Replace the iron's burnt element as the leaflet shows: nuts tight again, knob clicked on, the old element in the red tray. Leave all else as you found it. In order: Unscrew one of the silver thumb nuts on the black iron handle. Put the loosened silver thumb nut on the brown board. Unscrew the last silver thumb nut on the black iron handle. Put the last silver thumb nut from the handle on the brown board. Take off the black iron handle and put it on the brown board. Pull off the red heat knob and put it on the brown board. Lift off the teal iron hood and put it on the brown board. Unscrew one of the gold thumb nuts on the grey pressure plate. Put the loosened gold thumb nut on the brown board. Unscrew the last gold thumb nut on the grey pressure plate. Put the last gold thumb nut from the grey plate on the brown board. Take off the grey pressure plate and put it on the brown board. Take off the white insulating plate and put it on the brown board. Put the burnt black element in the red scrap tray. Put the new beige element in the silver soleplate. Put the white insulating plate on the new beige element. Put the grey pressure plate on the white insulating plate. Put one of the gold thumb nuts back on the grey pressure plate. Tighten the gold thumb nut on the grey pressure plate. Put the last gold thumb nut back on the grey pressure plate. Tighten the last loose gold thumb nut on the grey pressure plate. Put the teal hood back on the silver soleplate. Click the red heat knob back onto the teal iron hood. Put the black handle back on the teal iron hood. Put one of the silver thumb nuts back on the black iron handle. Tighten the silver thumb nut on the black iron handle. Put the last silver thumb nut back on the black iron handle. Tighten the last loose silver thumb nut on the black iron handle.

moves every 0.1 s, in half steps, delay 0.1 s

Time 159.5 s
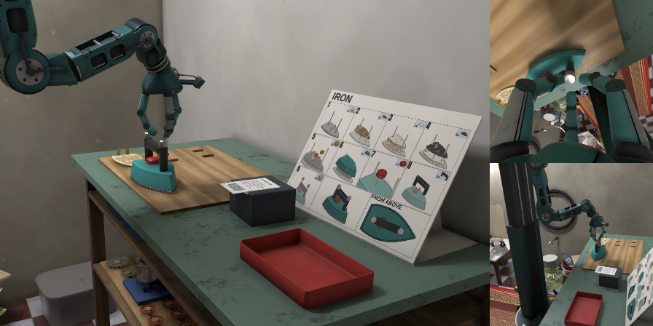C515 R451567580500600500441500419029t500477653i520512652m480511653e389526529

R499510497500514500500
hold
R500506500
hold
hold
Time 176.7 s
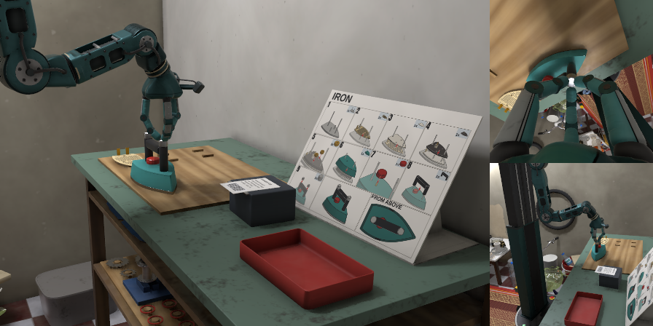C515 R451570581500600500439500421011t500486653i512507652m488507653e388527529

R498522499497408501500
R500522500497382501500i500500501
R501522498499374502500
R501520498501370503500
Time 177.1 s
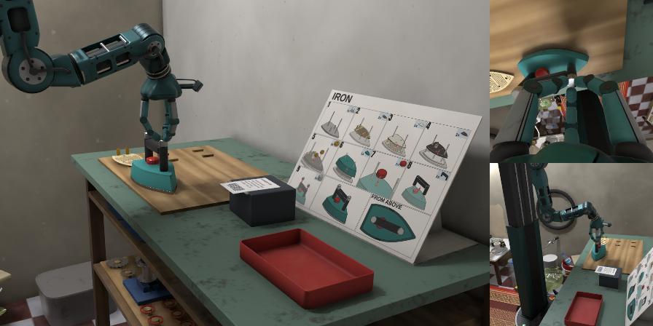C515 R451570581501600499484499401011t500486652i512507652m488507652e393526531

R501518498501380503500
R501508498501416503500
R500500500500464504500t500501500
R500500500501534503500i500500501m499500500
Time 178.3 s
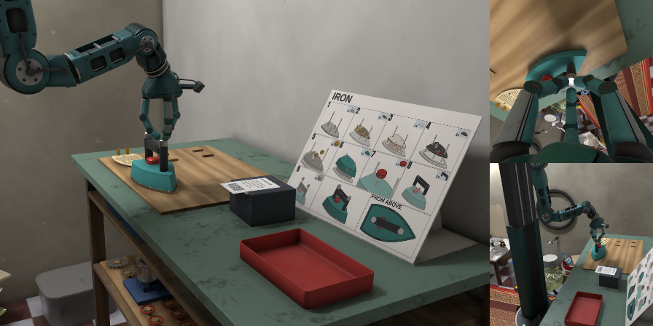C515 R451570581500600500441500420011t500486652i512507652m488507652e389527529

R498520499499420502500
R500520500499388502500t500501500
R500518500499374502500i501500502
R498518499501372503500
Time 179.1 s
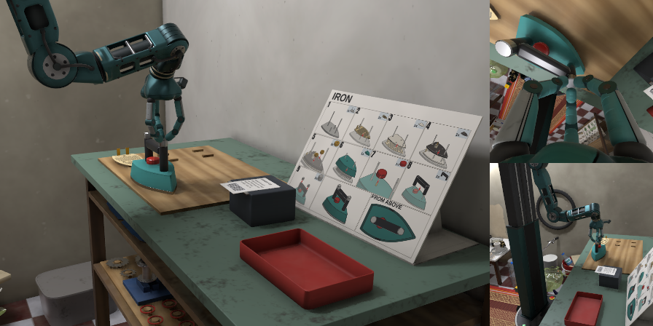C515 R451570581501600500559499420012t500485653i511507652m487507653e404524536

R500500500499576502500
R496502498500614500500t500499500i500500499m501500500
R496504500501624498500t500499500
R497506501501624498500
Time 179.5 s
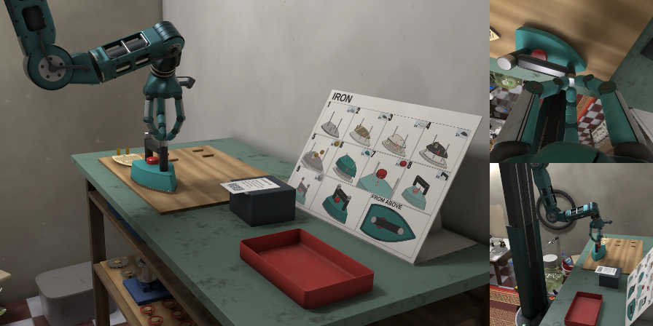C515 R451569581500600499519499402010t500487652i513507653m489506653e398525533

R499506502501620498500m499500500
R501504503501584498500
R501504503503538499500
hold
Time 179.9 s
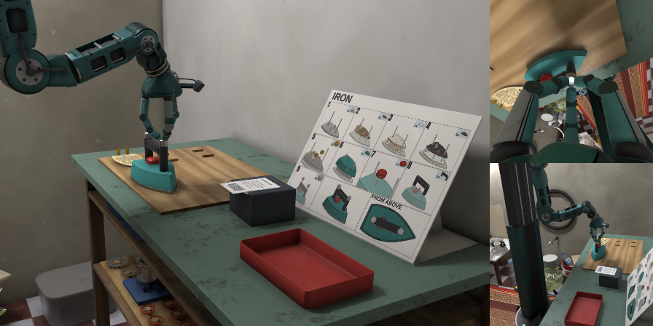C515 R451569581500600500442500419011t500486653i512507652m488507653e389527529

hold
R500506500498500499500
R500508500
R500516500500508500500
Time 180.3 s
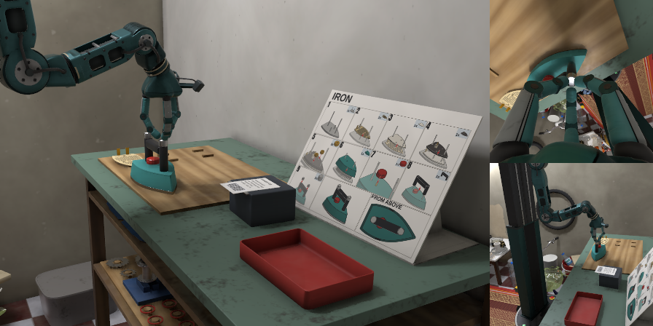C515 R451569581500600500441500419011t500486653i512507652m488507653e389527529

R500526500500514500500
R498524499500482500500
R498520499500432500500
R501520498497396501500i499500500
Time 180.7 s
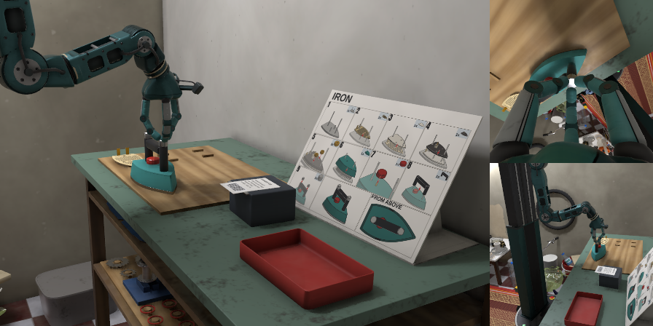C515 R451570581500600500441501419011t500486652i513507652m489507652e388526529

R501520498497380501500
R501520498499374502500
R501520498501372503500m498501502
R503512499501394503500
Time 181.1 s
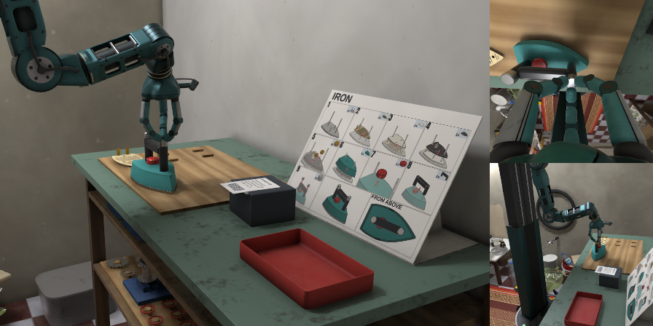C515 R451570581501600500516499401011t500486652i513507652m489506651e397525532

R502502501499432502500i498499501m498501503
R502498501499494502500
R500498500499562502500
R499502497500606500500
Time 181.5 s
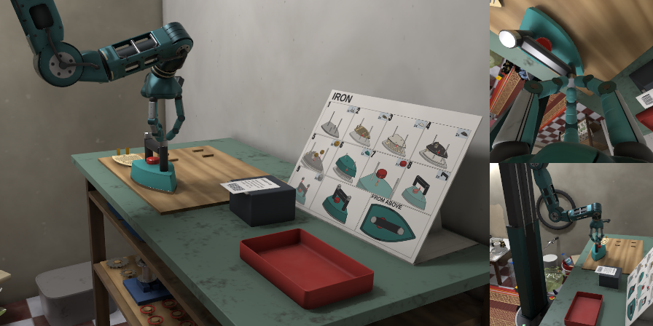C515 R451570581500600500559500419012t500486653i512507653m487508654e404524536

R496504498500622500500i501500499m501499499
R497504501501624498500
R499506502501622498500m501499499
R501512503501604498500
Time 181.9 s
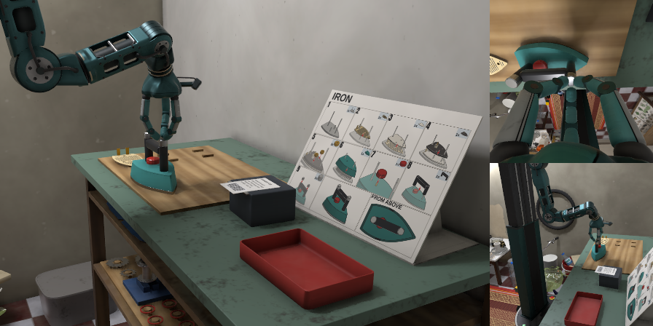C515 R451569580499600499482499402011t500486653i511507652m488507653e393526531

R501522503502568496500m500500499
R500524500501512498500
R498520499500450500500
R498520499497404501500i500500501
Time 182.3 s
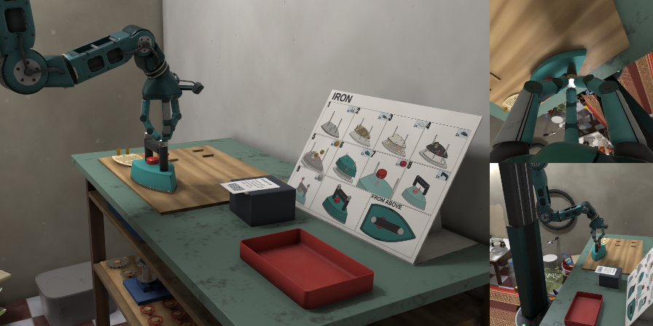C515 R451570581500600501439501421011t500486653i512507652m488507652e388526528

R500520500497380501500
R500520500499372502500
R500518500501372503500i501501502
R500514500501384503500t500501500
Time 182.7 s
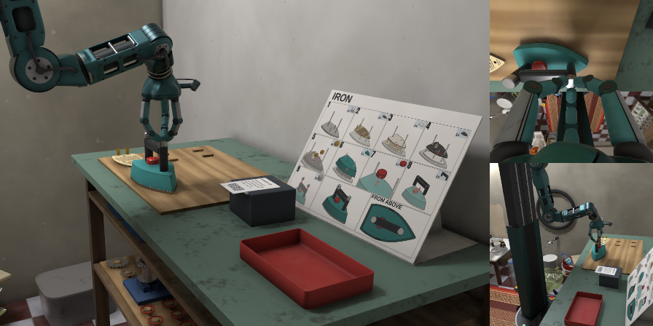C515 R451570581501600499509499400011t500486653i511506651m487507652e396526532

R500504500501418503500m501499501
R500498500500470504500i502501502
R500498500499540502500t500502499m502499500
R498500499500596500500
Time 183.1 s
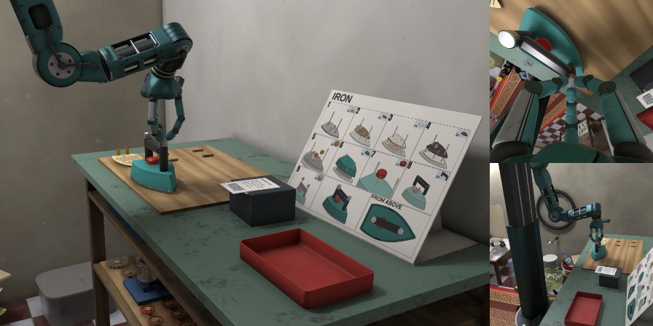C515 R451570581500600500561500420012t500486653i512507653m487507653e404524536

R494504499500620500500t500500499i500500499
R496504500500624500500t500499500i499500499m500500499
R499506502501622498500
R501508503501612498500
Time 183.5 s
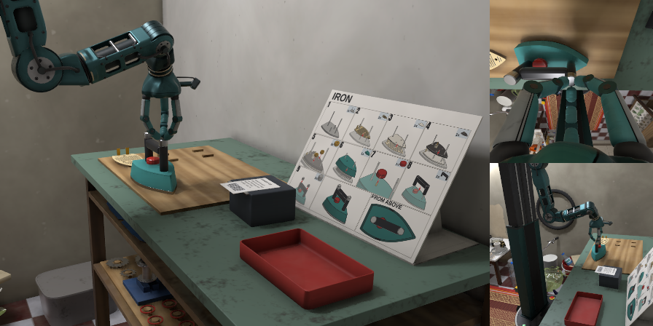C515 R451569580499600499488499401010t500487652i512507653m489506653e394526531

R501518503501578498500
R502526501501532498500
R499522497500468500500
R498520499500414500500m500500501
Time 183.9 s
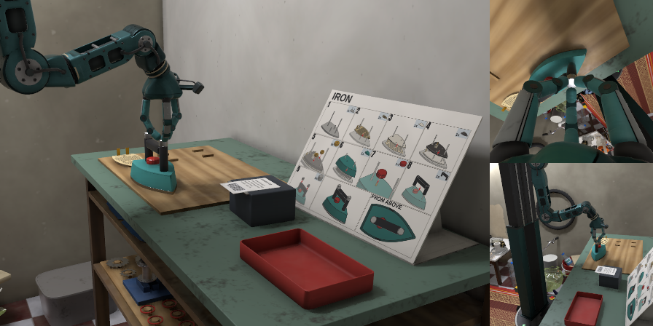C515 R451570581500600500438500422011t500486652i512507652m488507652e388526529

R500520500499384502500
R499518502499374502500
R499518502499372502500t500501501
R500518500501376503500i501501502
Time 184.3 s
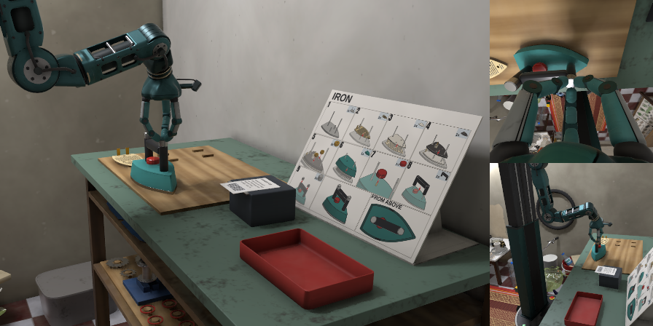C515 R451570581501600500513499401011t500486652i511506652m488507652e398525533

R500508500501408503500
R500498500501452503500t500501500
R500498500499520502500
R500500500499582502500
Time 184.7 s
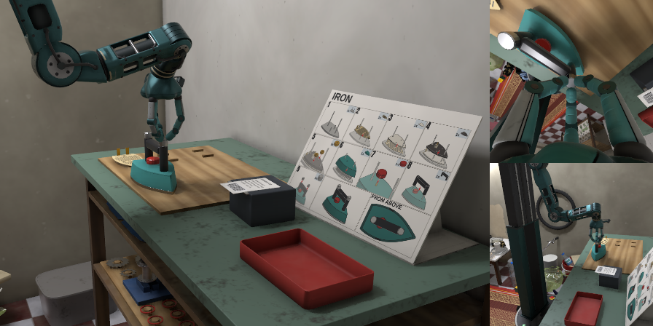C515 R451570581501600500561500421012t500486653i512507653m487507653e404524536

R496504498500616500500i500500499
R496504500501624498500
R497504501501622498500
R499506502503618499500
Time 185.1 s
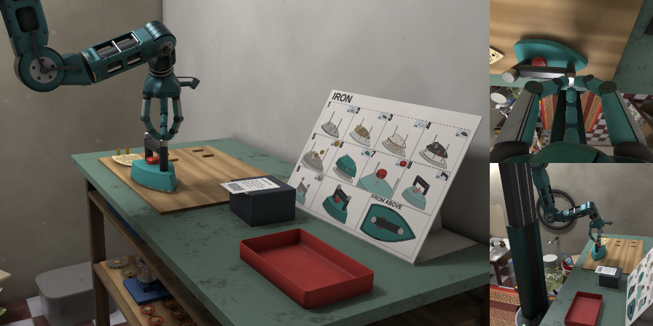C515 R451569580500600499495499400011t500487653i512507653m488507653e395526531

R501516503503590499500
R501526503501550498500
R500524500498486499500
R496520498498426499500t500499500
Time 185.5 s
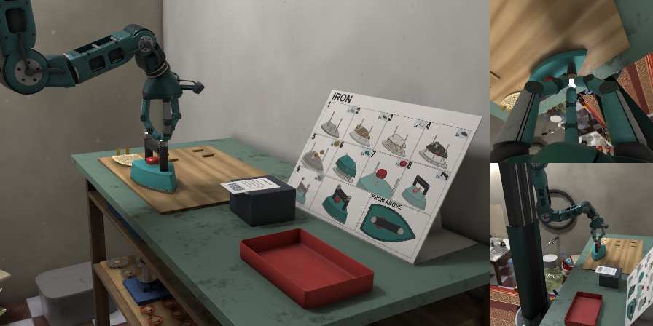C515 R451570581500600500437500423011t500487653i512507652m488507653e388527529

R499520497499390502500i499500501
R501520498499378502500
R501518498499372502500
R499518497499370502500
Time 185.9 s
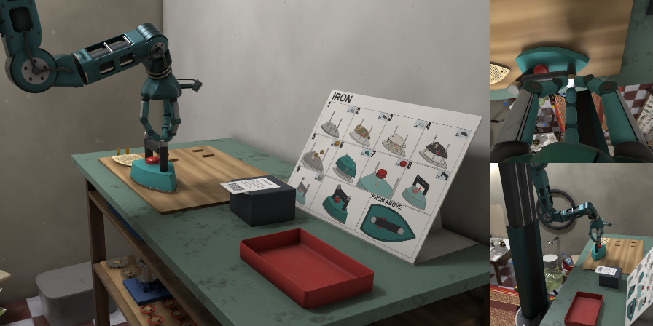C515 R451570581501600500495500400012t500486653i512507652m488507652e394526531

R500512500501396503500
R500500500500436504500m501499500
R500496500500500504500
R500500500499566502500t500502499
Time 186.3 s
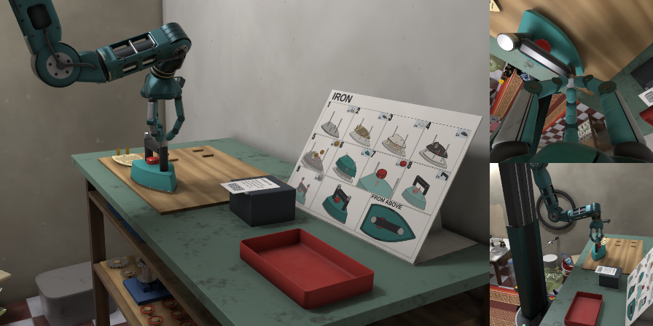C515 R451570581501600500561499421012t500485653i512507653m487507653e404524536

R498502499500578500500
R496502500503542499500
R497504501
hold
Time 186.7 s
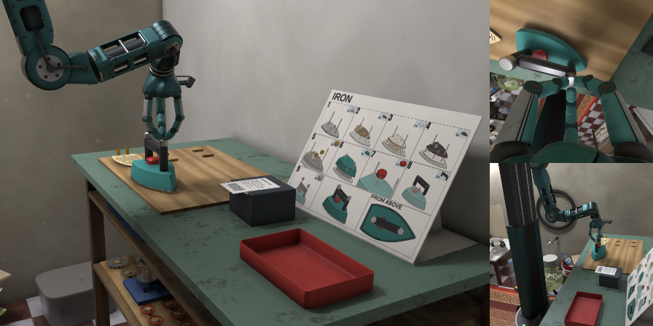C515 R451569581500600500526500404010t500487652i512507653m488507653e399525533

hold
hold
R498506499500550500500
R498506499499600502500
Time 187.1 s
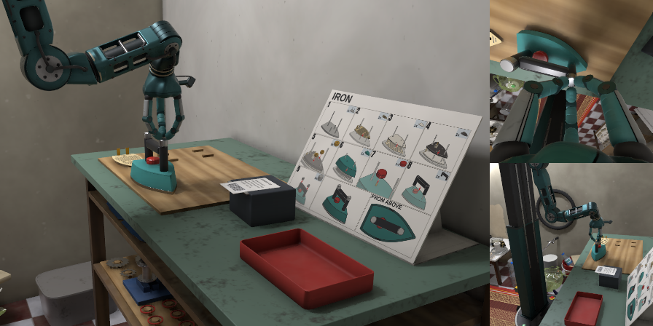C515 R451569581500600500526500404010t500487652i512507653m488507653e399525533

R498506499500622500500i500500499
R500506500501616498500
R501516503501586498500t500499501
R501524503501544498500
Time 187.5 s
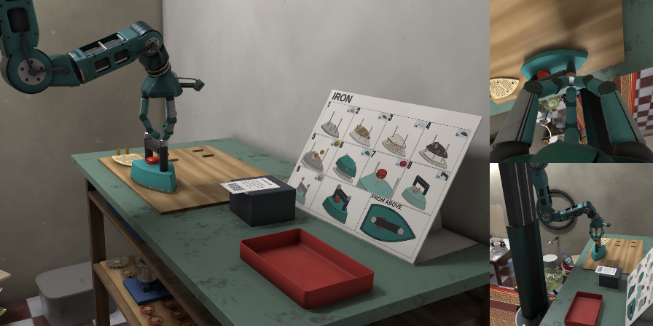C515 R451569581499600500445500416010t500487652i512507652m488507653e389527529

R500524500499480497500
R498520499498424499500i500500501
R500520500499388502500
R500520500499376502500m499500500
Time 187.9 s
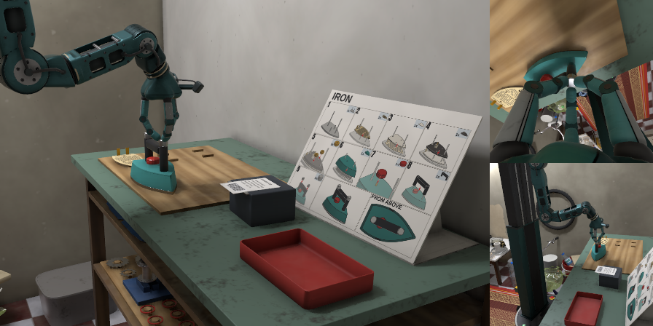C515 R451570581501600500457500410011t500486653i512507652m488507652e390526529

R500520500499372502500
R500520500499372502500
R500512500501400503500t500500499i501500502m500500501
R500500500500440504500
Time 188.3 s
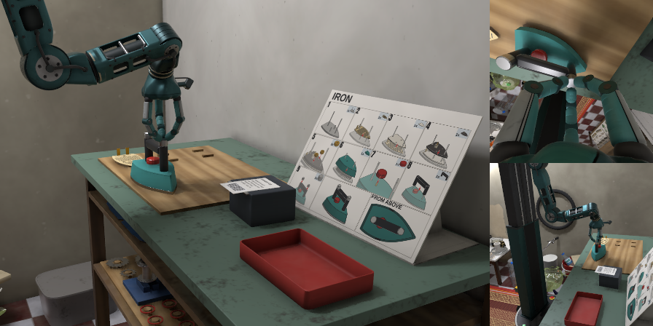C515 R451570581502600500542499409011t500486653i511507652m488507652e401525534

R500498500498472504500
Rt500501500
hold
Ri500500499
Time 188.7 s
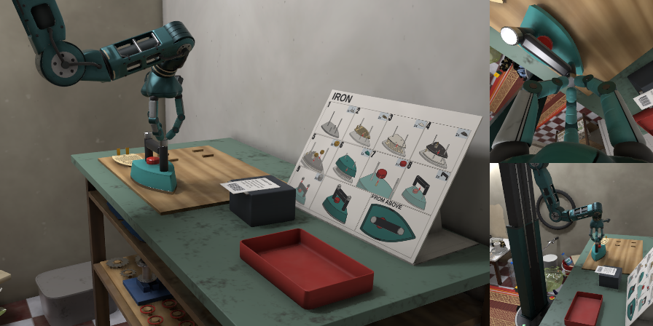C515 R451569581500600499565499424012t500486652i512507654m488507653e405523537

R500504500502500501500t500499501m499500500
R500510500502528501500t500493500i505503499m495503499
R500518500500566500500t500490500i508505500m492505500
R498518499498592499500t500492500i507504500m493504500
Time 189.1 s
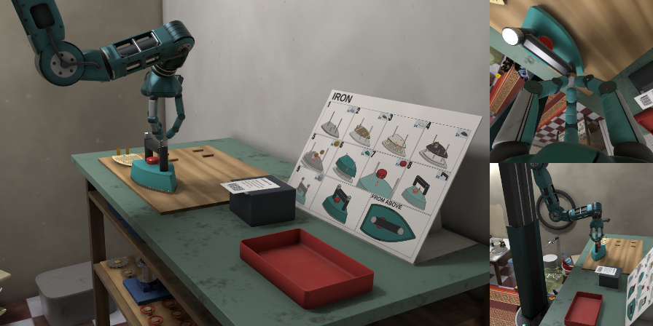C515 R451569581500600500560500420014t500485653i513508653m487508653e404524536

R497510501501600498500
R497506501501600498500
R500506500501600498500
R500512500501600498500
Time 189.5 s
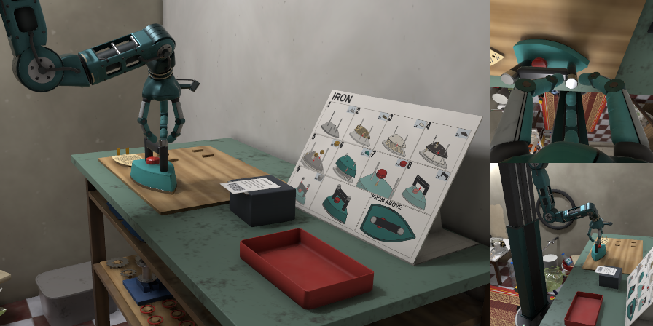C515 R451571581499600500496500400029t500477653i520511653m480511653e394526531

R500518500501598498500
R499518502501570498500
R499512502501532498500
hold
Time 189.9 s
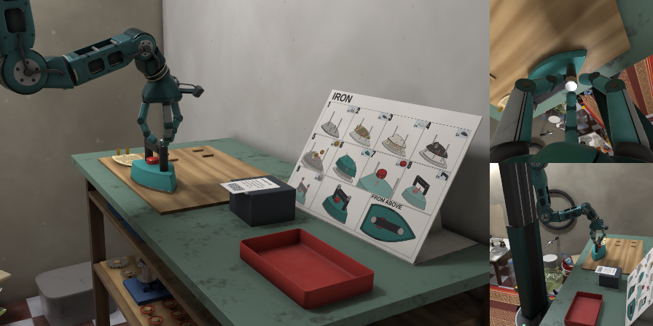C515 R451572581500600500437500423030t500477653i520511653m480512653e388527528

R500506500
Rt500501500i499499500m501499500
Rt500505500i496497500m505497500
hold
Rt500505500i495497500m505497500
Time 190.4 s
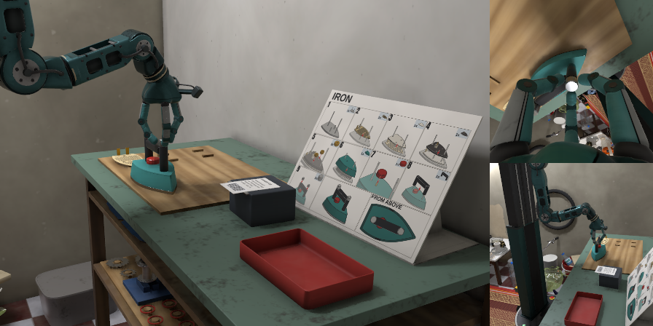C515 R451572581500600500434500425024t500479653i518510653m482510653e387527528

Rt500505500i495497500m505497500
R500508500t500502499i497499499m502499499
Rt500508496i489494494m511494494
Rt500514492i482489488m518489488
Rt500517491i478487486m522487486
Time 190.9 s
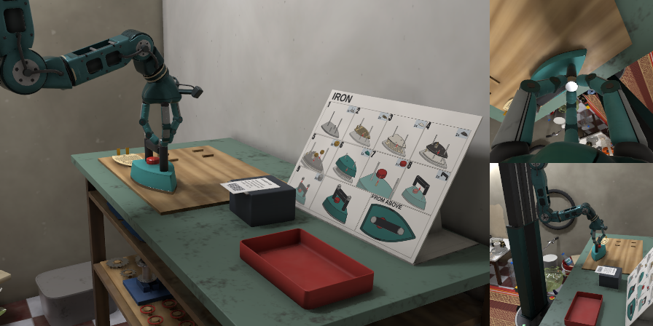C515 R451573581500600500434500425018t500483652i515509653m485508653e387527528

hold
Rt500513494i483490490m517490490
R500504500t500511495i485492492m515491492
hold
R500504500500472500500
R498506499499434502500m515491491
R500506500499408502500
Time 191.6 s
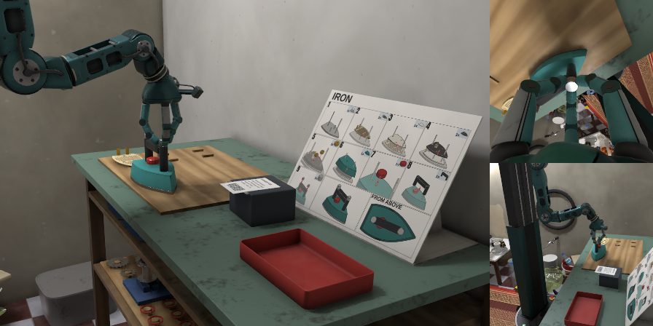C515 R451573581500600500439500420017t500483652i515509652m486508652e388527528

R500506500500400500500t500513494i484491490m517490490
R500504500502400501500t500514493i481489489m519489489
R500504500502400501500t500516492i479488487m521488487
R500506500500400500500
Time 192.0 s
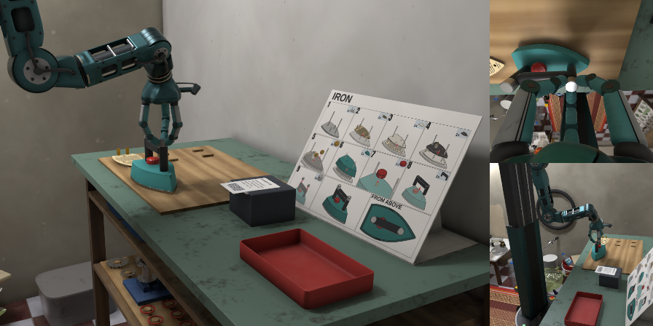C515 R451573581500600500503500400017t500483652i515509652m486508652e395526531

R500506500500400500500
R500502500500430500500
R500498500499468502500
R500498500499492502500t500515492m520488487
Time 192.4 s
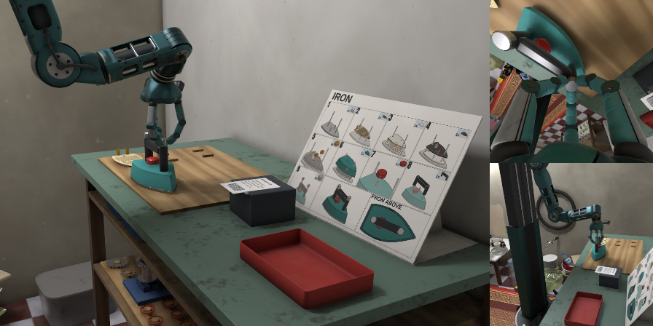C515 R451572581501600500563500422017t500483652i515509652m486508652e404524536

Rt500511495i485492492m515491492
hold
hold
R507490485500512500500m515491491
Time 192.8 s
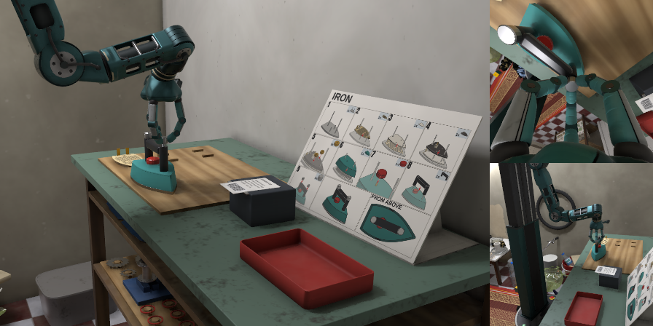C515 R451571581500600500566500425017t500483652i515509652m486508652e405523537

R512476468500524500500
R520490450500532500500
R524518441500536500500
R525538434500538500500
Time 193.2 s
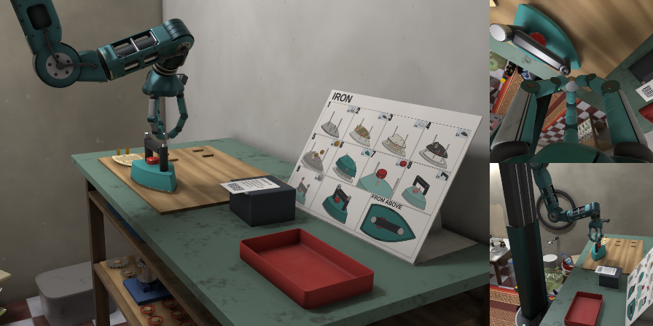C515 R453568575500600500554500416017t500483652i515509652m486508652e404524534

R526544437498538499500
R524550441498538499500i484491490m516491490
R523554444498538499500t500513493i482490489m518490489
R520560450500538500500t500515492i480489487m520488487
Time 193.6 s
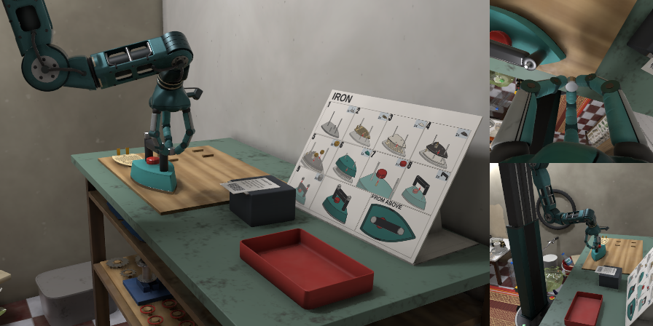C515 R459575562500600500530500405017t500483652i515509652m486508652e400525529

R517564457501538498500t500516492i479488487m521488487
R514572464499538497500
R510576474498538499500
R505572485498534499500
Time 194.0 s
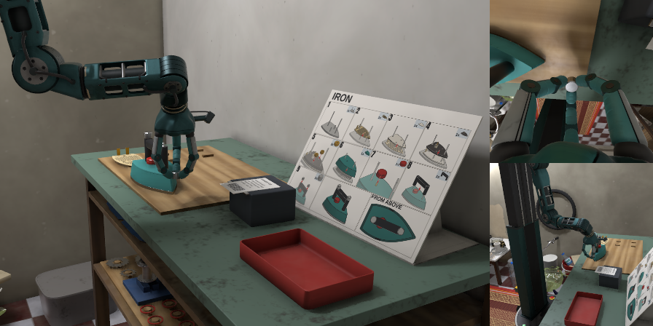C515 R462588553500600501502501400017t500484652i515509652m486508652e398526527

R503564493501528498500
R501550498501518498500
R500536500
R500520500
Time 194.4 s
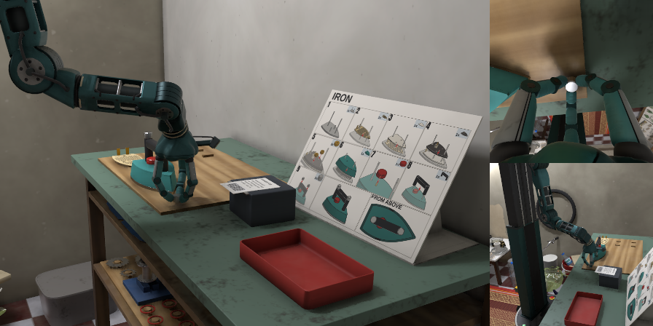C515 R463600551499600500482500402017t500484652i515509652m486508652e397526526

Rt500510495i485492492m515492491
Rt500512494i483491490m517490490
Rt500514493i481490489m519489488
Rt500511494i484492491m516491491
Rt500504499i495497498m506497498
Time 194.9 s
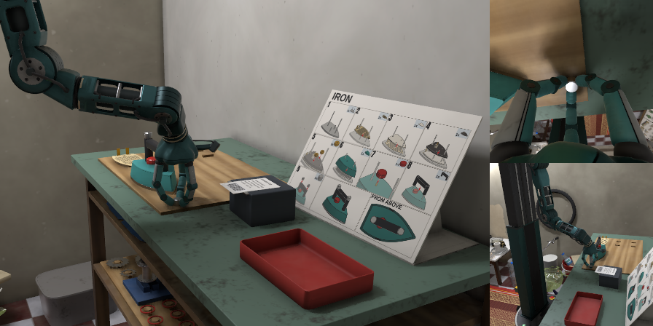C515 R463601551500600500482501402019t500482652i516509652m485509652e397526527

Rt500499500i501500500m499500500
Rt500499500i501501500m499501500
Rt500498500i501501500m499501500
Rt500498500i502501500m498501500
Rt500494500i505503500m494503500
Ri506503500m493504500
Ri506504500m493504500
Rt500497501i505503501m495503501
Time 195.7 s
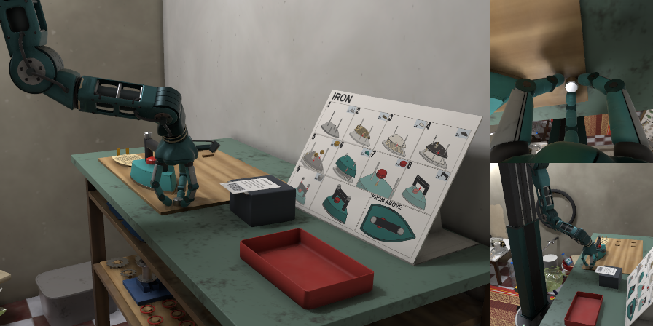C515 R463602551500600500482500402031t500476652i520512652m479512652e397526527

R500502500
R502478501t500499500i501501500m499501500
R502450501500502500500t500507498i492495497m508496497
R499420502500504500500t500501500i498499500m502499500
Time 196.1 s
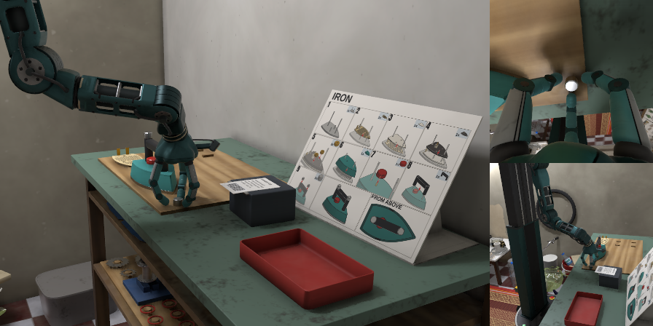C515 R463600551500600500482500402037t500474653i524514652m476514653e396526526

R496404505500508500500
R488398521499508502500
R481406542499508502500t500498500
R469432569499510502500
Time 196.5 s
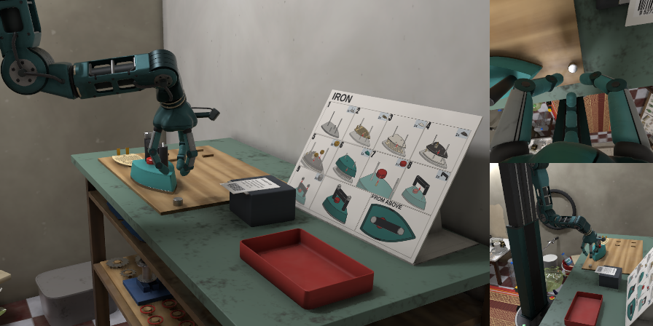C515 R462580552501600500477501403033t500476653i521512652m478512652e393526526

R458460591500510500500
R450484603500510500500
R448494606500508500500
R448500606502508501500
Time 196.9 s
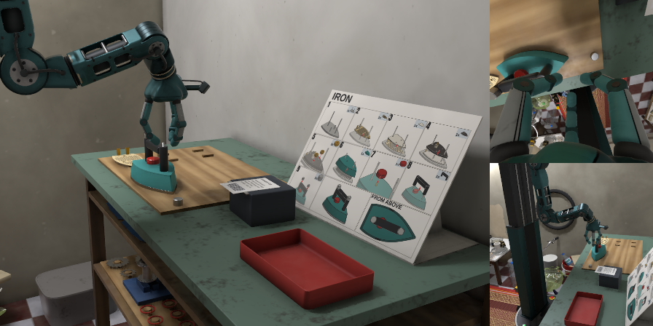C515 R454569569501600500471500404034t500475652i522513652m478513652e390527528

R450500607502510501500
R453502602502510501500
R455502596502508501500
R462502581502506501500
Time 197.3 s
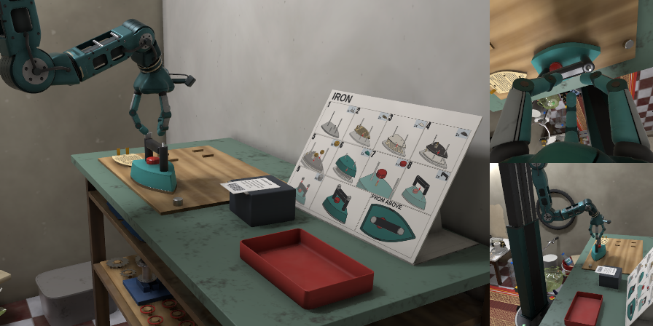C515 R444568591500600499464500407034t500475652i522513652m478513652e391526531

R469502565502506501500
R481504538
hold
hold
